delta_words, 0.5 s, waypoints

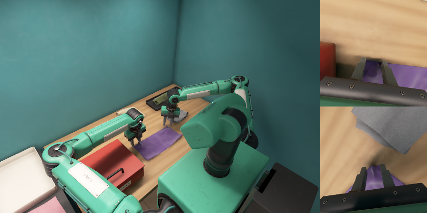R 76 810 883, -11 99 -3, 99 11 3, 32. L -112 810 725, -3 99 13, 75 -6 66, 36. Base. Camera 841, 2 61 79, 100 -3 0

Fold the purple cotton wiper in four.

R left 4 up 41 near 2 tipaway 3 ccw 6 open 6 L left 7 up 53 near 10 ccw 8 tipright 2 B500500500
